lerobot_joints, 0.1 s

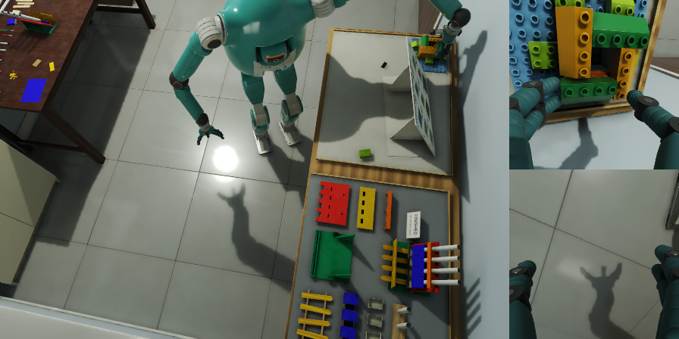R joints 8 44 -59 59 -150 17 132, 72 -418 339, 0 -1 -100, 1 100 -1, 126, tips 0 -75 146, 12 74 147, -12 74 147. L joints 109 110 -128 65 -70 72 123, 267 755 863, -24 13 -96, -85 44 28, 73, tips 0 45 145, 12 -44 147, -12 -45 147. Torso joints 426. Base. Camera 1244 -280 2304, -42 3 -91, 28 95 -10
{"right_j1.pos": 8.3, "right_j2.pos": 43.8, "right_j3.pos": -59.1, "right_j4.pos": 58.7, "right_j5.pos": -150.1, "right_j6.pos": 17.4, "right_j7.pos": 131.7, "right_grip.pos": 100, "right_thumb_x.pos": 0.0, "right_thumb_y.pos": -74.9, "right_thumb_z.pos": 145.6, "right_index_x.pos": 11.5, "right_index_y.pos": 73.7, "right_index_z.pos": 146.7, "right_middle_x.pos": -11.5, "right_middle_y.pos": 73.7, "right_middle_z.pos": 146.7, "left_j1.pos": 109.1, "left_j2.pos": 109.7, "left_j3.pos": -127.9, "left_j4.pos": 65.4, "left_j5.pos": -70.4, "left_j6.pos": 71.8, "left_j7.pos": 123.2, "left_grip.pos": 58, "left_thumb_x.pos": 0.0, "left_thumb_y.pos": 45.3, "left_thumb_z.pos": 145.4, "left_index_x.pos": 11.5, "left_index_y.pos": -44.3, "left_index_z.pos": 146.9, "left_middle_x.pos": -11.5, "left_middle_y.pos": -44.7, "left_middle_z.pos": 146.8, "t1.pos": 425.6, "forward.pos": 0.0, "left.pos": 0.0, "turn_left.pos": 0.0}

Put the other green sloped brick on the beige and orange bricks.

{"right_j1.pos": 8.3, "right_j2.pos": 43.8, "right_j3.pos": -59.1, "right_j4.pos": 58.7, "right_j5.pos": -150.0, "right_j6.pos": 17.4, "right_j7.pos": 131.7, "right_grip.pos": 100, "right_thumb_x.pos": 0.0, "right_thumb_y.pos": -74.9, "right_thumb_z.pos": 145.6, "right_index_x.pos": 11.5, "right_index_y.pos": 73.6, "right_index_z.pos": 146.8, "right_middle_x.pos": -11.5, "right_middle_y.pos": 73.6, "right_middle_z.pos": 146.8, "left_j1.pos": 108.6, "left_j2.pos": 108.5, "left_j3.pos": -128.0, "left_j4.pos": 64.2, "left_j5.pos": -69.9, "left_j6.pos": 71.8, "left_j7.pos": 122.6, "left_grip.pos": 57, "left_thumb_x.pos": 0.0, "left_thumb_y.pos": 45.0, "left_thumb_z.pos": 145.4, "left_index_x.pos": 11.5, "left_index_y.pos": -43.8, "left_index_z.pos": 147.1, "left_middle_x.pos": -11.5, "left_middle_y.pos": -44.7, "left_middle_z.pos": 146.8, "t1.pos": 425.6, "forward.pos": 0.0, "left.pos": 0.0, "turn_left.pos": 0.0}
